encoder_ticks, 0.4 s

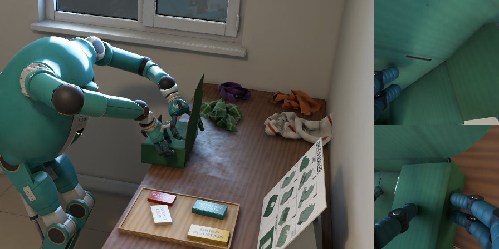R joints 109 76 -97 120 -102 31 -26, 514 -105 900, 36 51 -78, 29 -85 -43, 39, tips 0 -32 146, 12 24 146, -12 24 147. L joints 53 63 -38 121 -132 51 99, 543 137 858, 59 -46 -66, 75 61 24, 88, tips 0 53 145, 12 -52 146, -12 -52 147. Torso joints 424. Base. Camera 914 -1797 1787, -18 89 -41, 97 23 7
3283,2911,947,3411,890,2399,1750,39,0,-32,146,12,24,146,-12,24,147,2647,2769,1613,3421,541,2631,3173,88,0,53,145,12,-52,146,-12,-52,147,424,0,0,2048

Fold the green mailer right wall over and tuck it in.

3228,2928,954,3381,860,2264,1674,4,0,-15,141,12,9,143,-12,9,143,2642,2759,1601,3416,516,2639,3173,97,0,53,146,12,-70,143,-12,-52,147,423,0,0,2048
